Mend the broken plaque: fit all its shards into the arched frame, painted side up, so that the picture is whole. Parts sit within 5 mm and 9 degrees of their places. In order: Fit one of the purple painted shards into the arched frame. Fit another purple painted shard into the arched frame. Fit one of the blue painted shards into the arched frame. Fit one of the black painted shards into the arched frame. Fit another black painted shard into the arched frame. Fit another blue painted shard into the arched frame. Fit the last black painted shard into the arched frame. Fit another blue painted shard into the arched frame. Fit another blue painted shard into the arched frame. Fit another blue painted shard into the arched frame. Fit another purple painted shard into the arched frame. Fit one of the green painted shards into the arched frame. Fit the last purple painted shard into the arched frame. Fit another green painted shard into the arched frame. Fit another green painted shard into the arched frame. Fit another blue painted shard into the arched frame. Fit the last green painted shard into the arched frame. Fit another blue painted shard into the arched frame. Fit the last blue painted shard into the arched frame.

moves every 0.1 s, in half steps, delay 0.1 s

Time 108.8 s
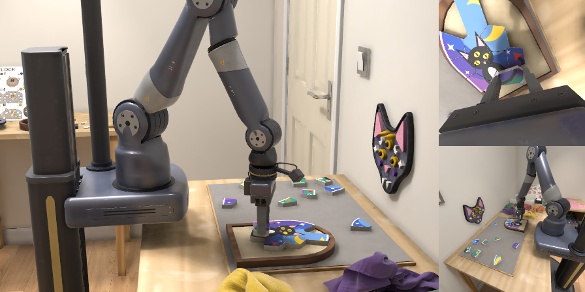C515 R529635559501600500479500402049e500498573

R485512481
hold
hold
hold
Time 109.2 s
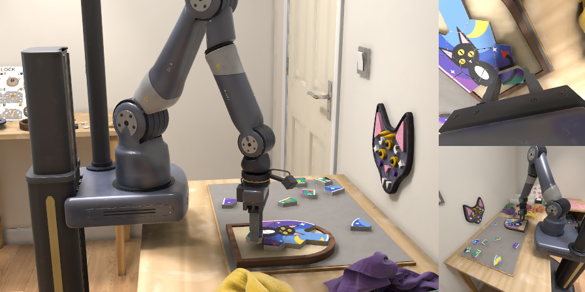C515 R526637555500600500479500402049e500499569

hold
hold
R500500500
hold
R500500500
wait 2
R500502500
R500506500
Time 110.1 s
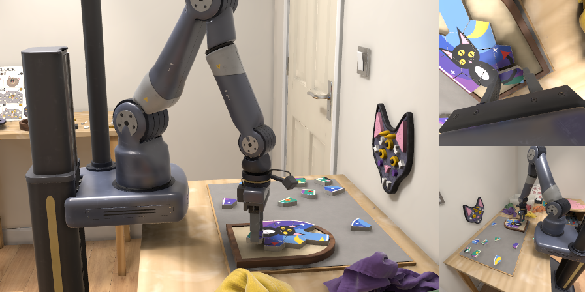C515 R526637555500600500479500402049e500499569

R500512500
R500512500
R502510500
R502508502
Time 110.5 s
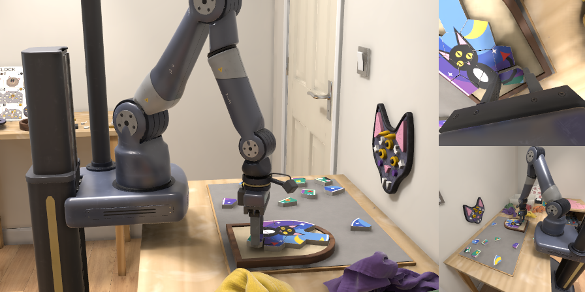C515 R526640555500600500479500402049e502500568

R501508504
R503506505
hold
hold
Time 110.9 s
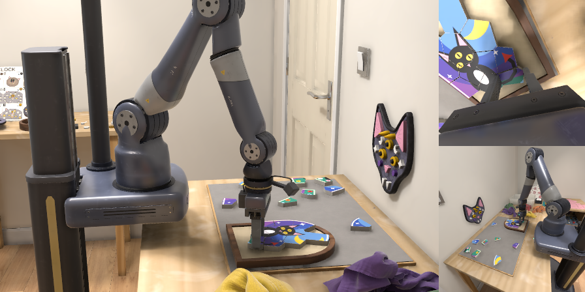C515 R527641556500600500479500402049e504502568

hold
R498500500500500500510
R498500500500500500505
hold
hold
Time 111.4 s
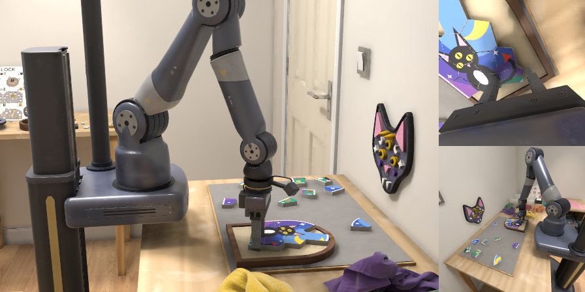C515 R527641556500600500479500402054e504502568

R503492507500498500500
R511476520
R524470547500494500500
R539478580500488500500
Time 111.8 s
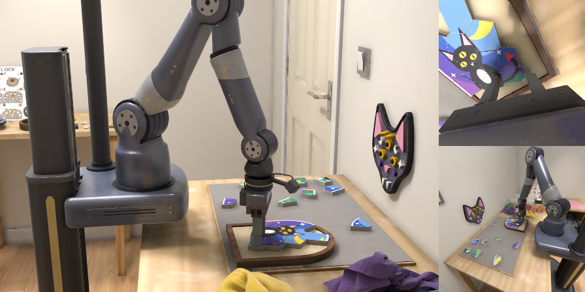C515 R528639558500600500480500402054e503500570

R552486602500484500503
R556494611502484500500
R556500611502484500500
R556500613502484500500
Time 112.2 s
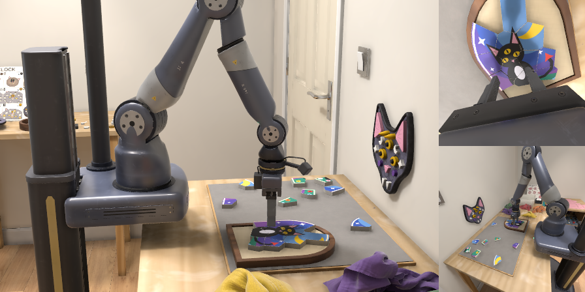C515 R538636578500600500490500400057e506499584

R557500615500484500500
R558500613500484498500
R558500613502484498500
R558500613502484500500
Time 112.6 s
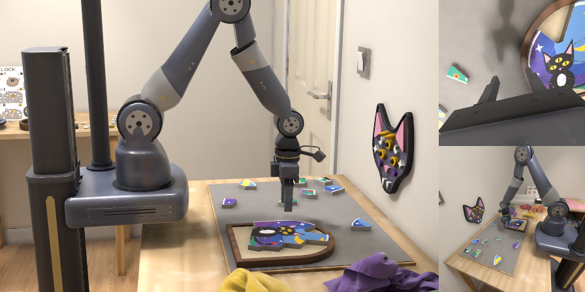C515 R550636603500600499502499400057e511502600

R558500611502484500500
R558500611502484498500
R556498611502484498500
R556498613500484500500
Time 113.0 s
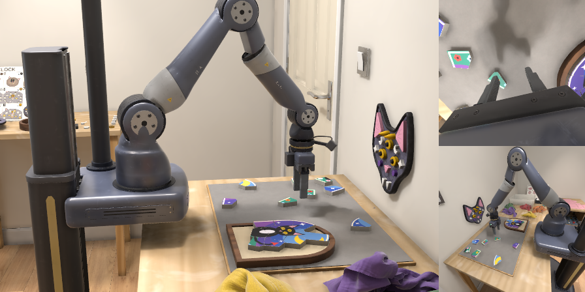C515 R563636628500600500514500401057e515508613

R558500611500484500500
R558500613502484498500
R556500611502484498500
R556498611502484498500
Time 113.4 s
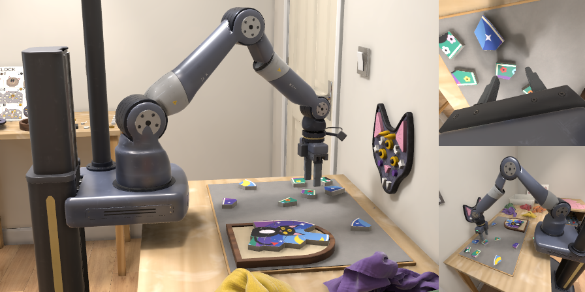C515 R575636653500600499526500403057e520519626

R553504604500484500500
R551510596500486500500
R540520576502488498500
R526524551502492498500
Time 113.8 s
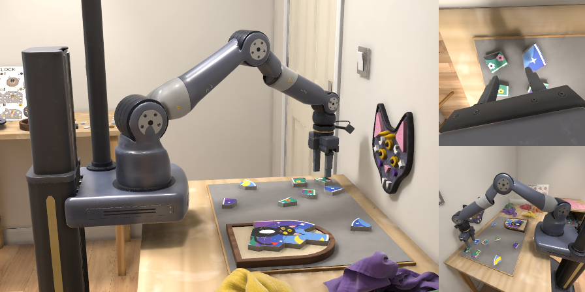C515 R587637676499600499537499407057e525535638

R514518525
R507508509
hold
R498498498
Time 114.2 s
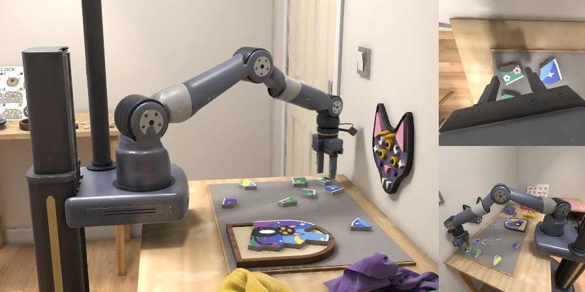C515 R590641683500600500540500408057e527545642

hold
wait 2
R499496496
hold
hold
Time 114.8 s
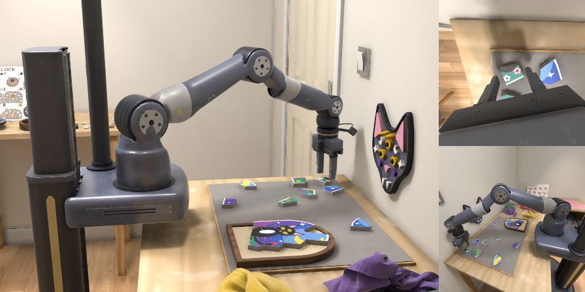C515 R590641683500600500540500408057e527544641

hold
R496506499
R496512499
R498518498
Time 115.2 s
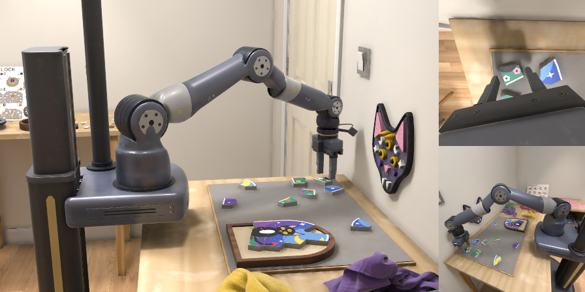C515 R590642683500600500540500408057e527545641

R500516498
R498514498
R498510500
hold
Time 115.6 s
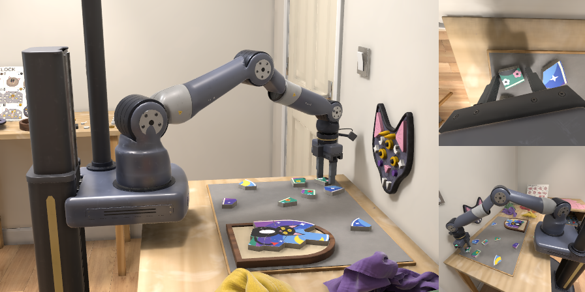C515 R590646683500600500540500408057e527547642

R498500498
R498498498500500500483
hold
hold
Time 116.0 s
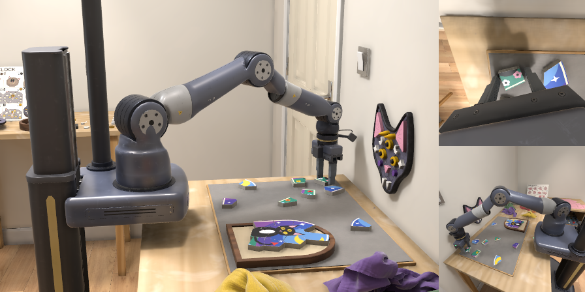C515 R590646683500600500540500408051e527548642

hold
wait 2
R497474495500500500494
R494450489
R474442461500504498500
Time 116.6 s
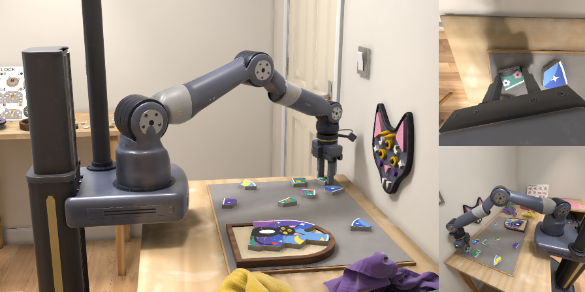C515 R590645683500600500540500408044e527546642

R453450429500510500500
R439464404500514500500
R435484396500514500500
R431496395500514502500
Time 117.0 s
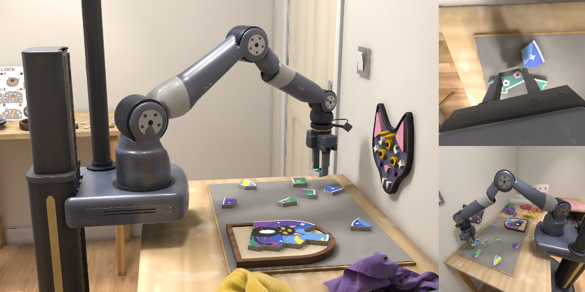C515 R582635670501600500534500406044e522527634

R429498393500516502500
R429498393500516500500
R429498393500514500500
R431498395500514502500
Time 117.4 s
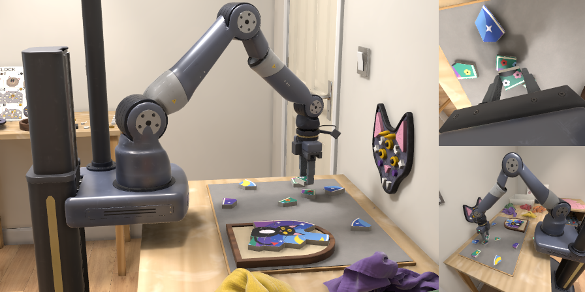C515 R568634647501600500523500403044e516512623

R431498395500514502500
R431498395498514502500
R431500393498516500500
R433500395500516500500
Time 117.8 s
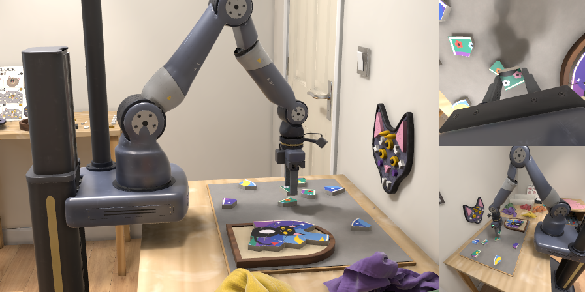C515 R553634624500600500513500401044e510503611

R431498395500514502500
R431498395498514502500
R431500395498514500500
R431500395500514500500
